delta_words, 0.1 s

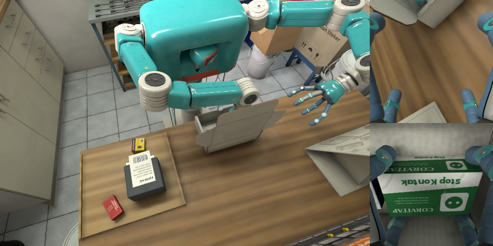R 196 660 386, 6 100 -3, 88 -7 -47, 91, tips 0 -54 123, 52 0 123, 0 50 123, -50 0 123. L 403 538 388, -71 67 -20, -29 -2 96, 117, tips 0 65 123, 65 0 123, 0 -65 123, -65 0 123. Base. Camera 1488, -3 85 53, 100 4 0

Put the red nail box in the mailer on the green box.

R right 0 open 1t500502500i500500500m500502500r498500500 L right 0 open 1t500500500i500500500m500499500r500500500 B500500500
